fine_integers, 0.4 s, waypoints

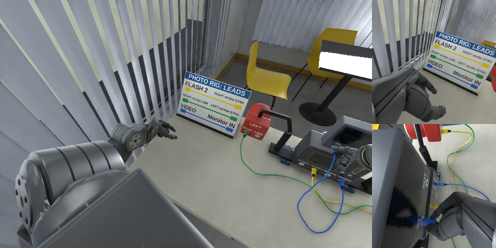R 669 -103 210, 52 67 -53, 5 -64 -76, 1, tips 11 31 104, 13 52 106, 5 38 53, -8 36 47, -19 35 43. L 357 361 181, 56 -53 -64, -56 -81 17, 16, tips 13 -20 105, 13 -60 106, 5 -36 62, -8 -34 56, -18 -33 50. Base. Head 44 49. Camera 104 52 689, 47 46 -75, 69 -72 0
66902,-10324,20966,-21869,2288,-6463,130,1131,3118,10368,1278,5196,10558,542,3820,5275,-844,3589,4698,-1857,3539,4319,35677,36058,18063,24418,-6634,10522,1577,1296,-1973,10457,1256,-5980,10554,510,-3638,6239,-827,-3382,5558,-1801,-3250,5011,0,0,0,7671,8540

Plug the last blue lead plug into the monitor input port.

67808,-9838,21007,-21835,2248,-6520,0,1576,5740,9056,1909,2224,9040,538,3827,5277,-849,3598,4667,-1829,3537,4328,35874,36139,17960,24406,-6609,10493,1566,1292,-1977,10457,1228,-5957,10553,488,-3666,6193,-828,-3382,5561,-1804,-3245,5050,8,-14,5,7663,8540
